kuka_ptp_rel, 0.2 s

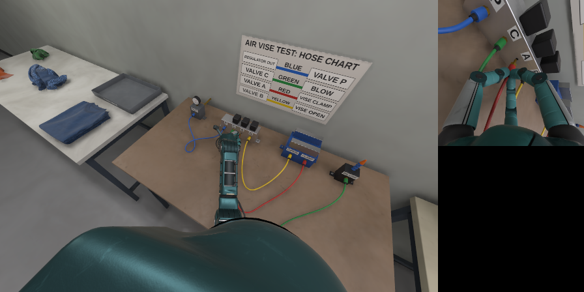R joints -28 18 94 12 -66 75, 612 230 60, 85 -9 -52, 17 -89 43, 4, tips 0 -12 152, 5 3 151, -11 6 153. Torso joints 684. Base. Camera 94 38 711, 52 30 -80, 51 -86 0

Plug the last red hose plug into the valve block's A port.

PTP_REL {A1 0.36, A2 0.58, A3 -1.19, A4 0.17, A5 0.70, A6 -0.33}
GRIP(0.0)
